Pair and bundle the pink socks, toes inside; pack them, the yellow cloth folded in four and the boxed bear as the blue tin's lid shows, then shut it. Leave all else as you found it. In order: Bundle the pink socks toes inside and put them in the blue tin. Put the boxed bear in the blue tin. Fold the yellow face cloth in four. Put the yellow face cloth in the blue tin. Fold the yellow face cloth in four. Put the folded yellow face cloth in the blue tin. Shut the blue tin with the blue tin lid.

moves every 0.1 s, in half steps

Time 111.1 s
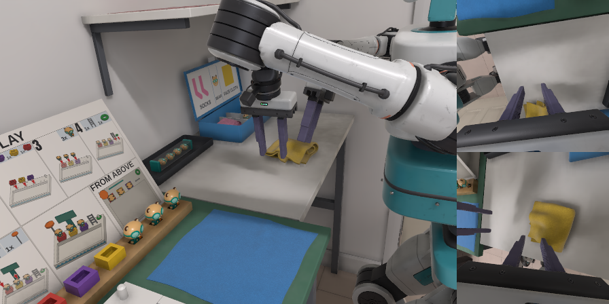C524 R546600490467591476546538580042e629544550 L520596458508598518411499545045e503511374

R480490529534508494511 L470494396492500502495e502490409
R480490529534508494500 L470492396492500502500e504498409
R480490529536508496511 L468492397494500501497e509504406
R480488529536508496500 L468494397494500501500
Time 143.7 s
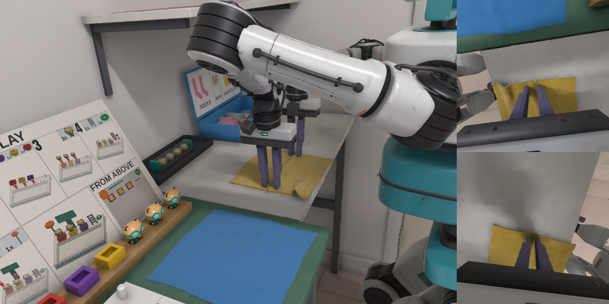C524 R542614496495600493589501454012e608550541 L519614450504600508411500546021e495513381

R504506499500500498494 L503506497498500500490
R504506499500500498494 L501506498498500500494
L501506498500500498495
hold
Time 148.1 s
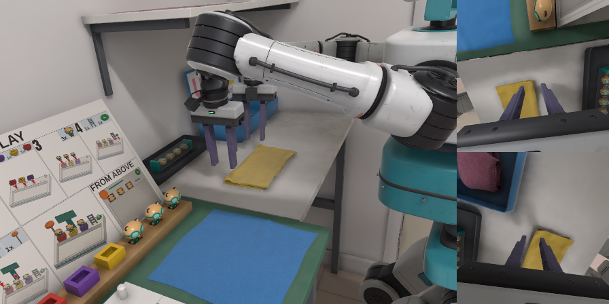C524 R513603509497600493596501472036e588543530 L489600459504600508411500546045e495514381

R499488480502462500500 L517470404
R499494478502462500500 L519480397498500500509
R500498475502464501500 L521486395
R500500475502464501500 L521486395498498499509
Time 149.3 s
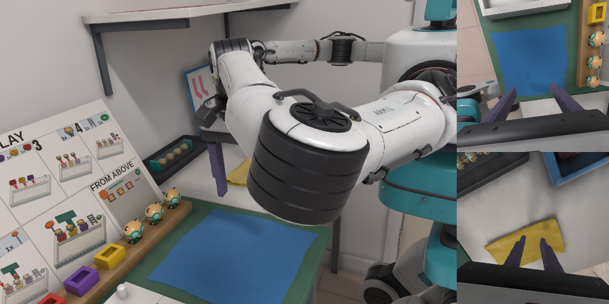C524 R513601492500600497584501554039e581542524 L501588395503600509411499545090e513533317

R500502475502462501500
R498500474502462500500
R498500474502464500500
R500500473502464501500
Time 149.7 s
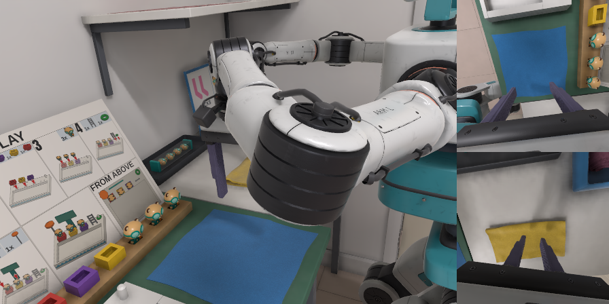C524 R512601487501600499565501576039e579541521 L501588395504600508411500545090e512532317

R500500475502464501500
R499500476502466501500
R498500484500478500500
hold
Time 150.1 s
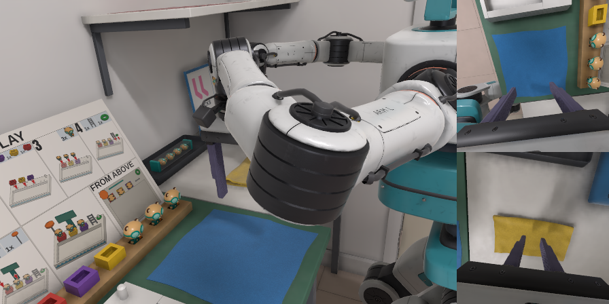C524 R512601482500600500546500589039e577541519 L501588395504600508411500545090e512532317

hold
hold
R499526494500498500514
R500552490500496500500
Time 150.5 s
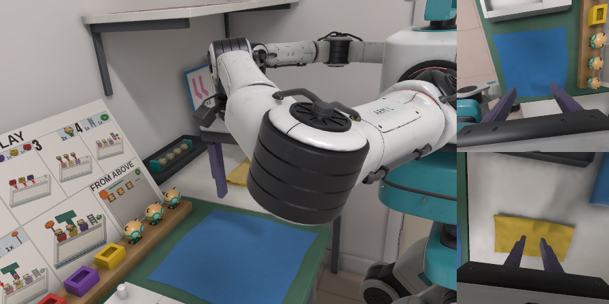C524 R512603482500600500545500589039e577542519 L501588395504600508411500545090e512532317

R500552490
R499538494500498500500
R499528496
R500524498
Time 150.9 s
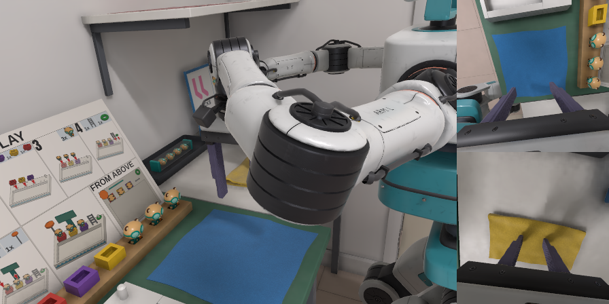C524 R512612480500600500543500590053e577547518 L501588395504600508411500545090e512532317

hold
R500508498500500500490
R499508496500500500490
R499508496500500500490
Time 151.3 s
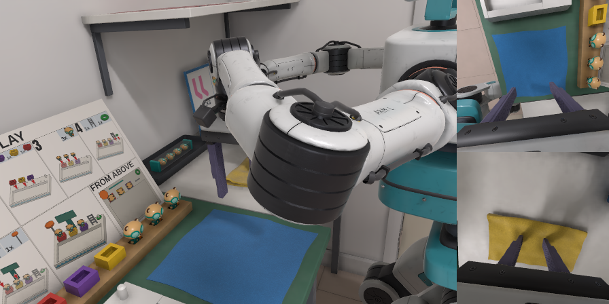C524 R512613480500600500543500590053e576547518 L501588395504600508411500545090e512532317

R499508496
R499508496500500500490
R500508498500500500490 L500500500
R500508498500500500490
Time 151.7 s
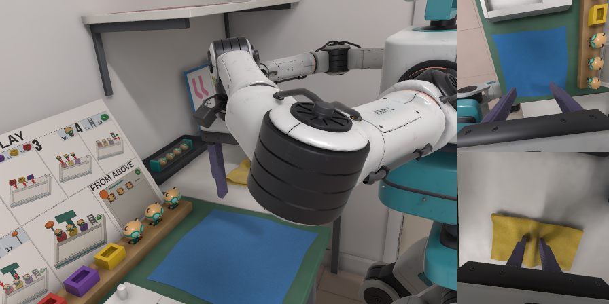C524 R512613479500600500543500590033e576547518 L501588395504600508411500545090e512532317

R500508500500500498490
R500508500500500498490
R500508502500500500490
R500508502500500500490
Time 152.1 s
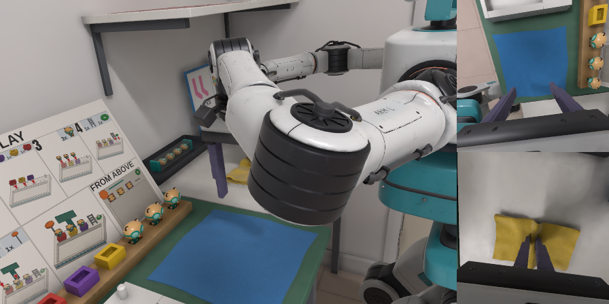C524 R511613479500600500543500590016e576547517 L501588395504600508411500545090e512532317

R500508502500500500492
R500508500500500500493
R500508500500500498494
R502508500500500498494
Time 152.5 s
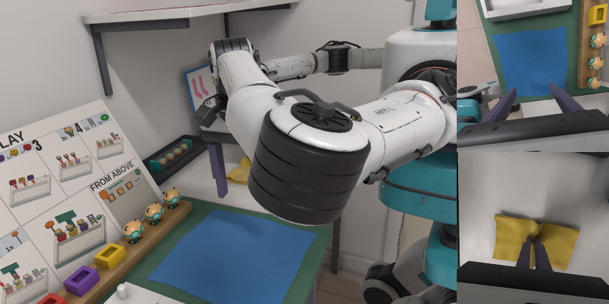C524 R511613479500600500543500590011e576547517 L501588395504600508411500545090e512532317

R502508500500500500495
R506496492
R519462475
R529430458
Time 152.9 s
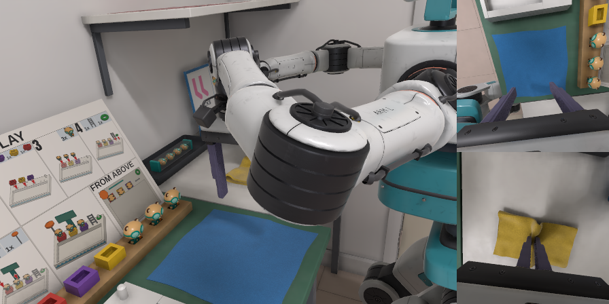C524 R513610476500600500543500590009e576545518 L501589395504600507411500545090e512533317

R528412454
R521412456
R509416457
R502422463
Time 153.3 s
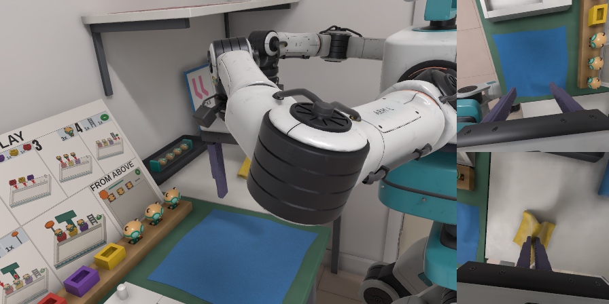C524 R518591467499600500543500590009e574536515 L501588395504600507411500545090e512532317

R502428473e492440475
R508448492e504448493
R517486521
R523522546
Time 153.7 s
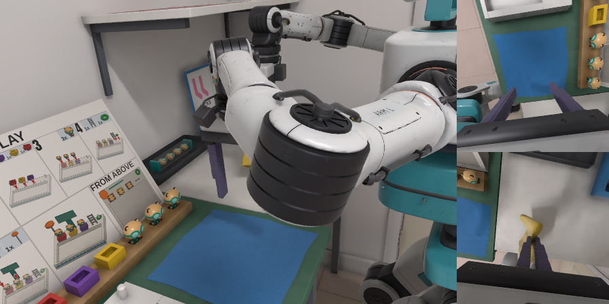C524 R519580465499600501543500590009e575527514 L501588395504600508411500545090e512532317

R526536558
R528534559
R528532557
R528536559
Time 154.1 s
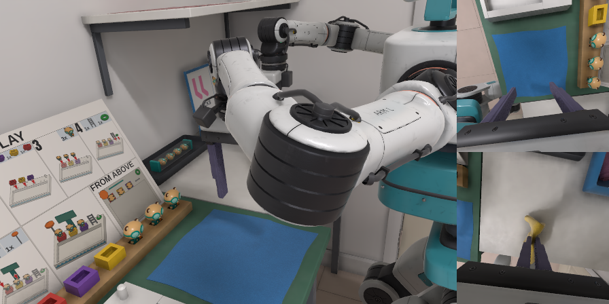C524 R525588478499600500543500590009e583532525 L501588395504600508411500545090e512533317

R529546563
R529552563
R528556557
R523554548
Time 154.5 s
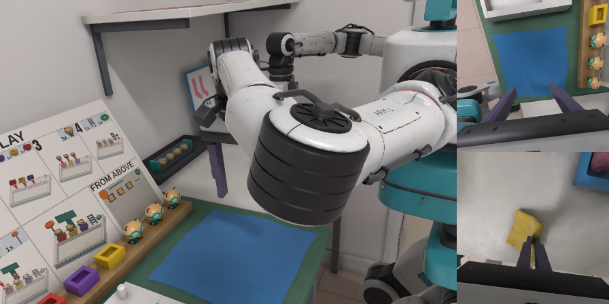C524 R532599491500600500543500590009e593539534 L501588395504600508411500545090e512533317

R516550535
R509544522
R507540515
R504530509500500500510
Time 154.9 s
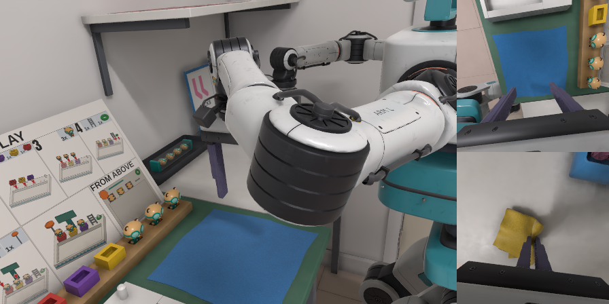C524 R534609497500600500543500590009e598544537 L501588395504600508411500545090e512533317

R504516509500500500506
R505506511500500500522
R507504513
R507504513500500500537
